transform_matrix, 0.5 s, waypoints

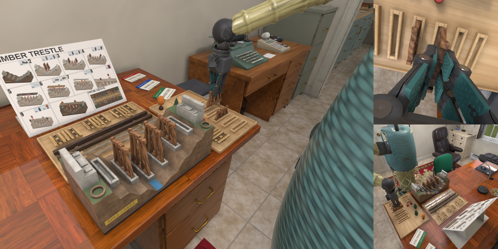R 685 -258 131, 0 1 -100, 99 14 0, 9. Base. Camera 111 330 525, 64 -50 -58, -59 -81 4
matrix: -0.139 0.990 0.004 0.685 0.990 0.139 0.005 -0.258 0.005 0.004 -1.000 0.131; gripper: 0.009
base: 0.000 0.000 0.000

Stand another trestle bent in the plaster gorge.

matrix: 0.132 0.991 -0.003 0.669 0.991 -0.132 0.004 -0.202 0.004 -0.004 -1.000 0.235; gripper: 0.006
